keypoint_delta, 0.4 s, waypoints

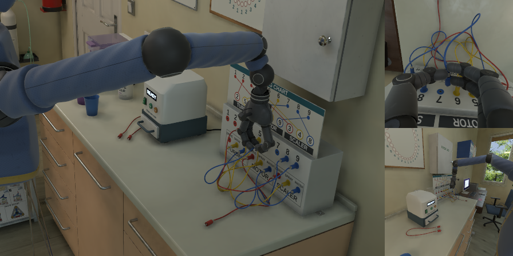R 252 818 1555, 3 100 3, -58 -1 82, 0, tips 0 -13 158, 15 4 161, -15 13 159. Base. Camera 1909, 2 44 90, 100 -5 0

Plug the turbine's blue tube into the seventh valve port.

R527519503504500499505501500t500512492i500490492m500489494 B500500500
